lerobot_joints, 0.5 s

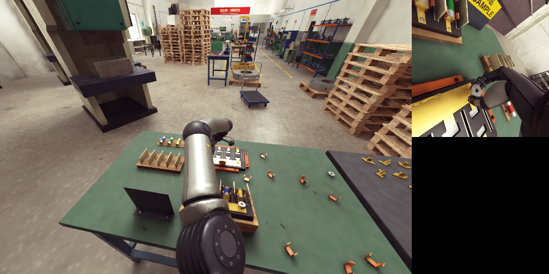R joints 125 64 -79 60 74 -95 -146, 148 -619 901, 1 2 -100, 88 48 2, 21, tips 13 20 104, 21 54 106, 6 54 105, -9 37 47. Torso joints 771. Base. Head -80 38. Camera 65 -88 1456, 14 -78 -62, -98 -17 0
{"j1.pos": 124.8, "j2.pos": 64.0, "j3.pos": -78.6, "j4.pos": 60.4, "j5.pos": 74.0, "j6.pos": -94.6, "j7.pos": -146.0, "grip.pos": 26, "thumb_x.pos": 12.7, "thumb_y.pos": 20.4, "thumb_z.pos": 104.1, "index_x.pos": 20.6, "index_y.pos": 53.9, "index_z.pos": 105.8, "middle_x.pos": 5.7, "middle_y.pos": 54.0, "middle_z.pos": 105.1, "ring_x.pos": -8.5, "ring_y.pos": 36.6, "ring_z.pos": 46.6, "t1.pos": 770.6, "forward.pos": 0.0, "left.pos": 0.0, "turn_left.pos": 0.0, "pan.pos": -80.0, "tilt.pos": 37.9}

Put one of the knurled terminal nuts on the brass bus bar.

{"j1.pos": 124.4, "j2.pos": 65.2, "j3.pos": -77.0, "j4.pos": 59.6, "j5.pos": 73.6, "j6.pos": -93.6, "j7.pos": -146.0, "grip.pos": 7, "thumb_x.pos": 14.3, "thumb_y.pos": 31.8, "thumb_z.pos": 101.2, "index_x.pos": 19.1, "index_y.pos": 46.7, "index_z.pos": 103.7, "middle_x.pos": 5.6, "middle_y.pos": 49.3, "middle_z.pos": 103.3, "ring_x.pos": -8.5, "ring_y.pos": 36.7, "ring_z.pos": 46.5, "t1.pos": 770.7, "forward.pos": 0.0, "left.pos": 0.0, "turn_left.pos": 0.0, "pan.pos": -80.0, "tilt.pos": 37.9}
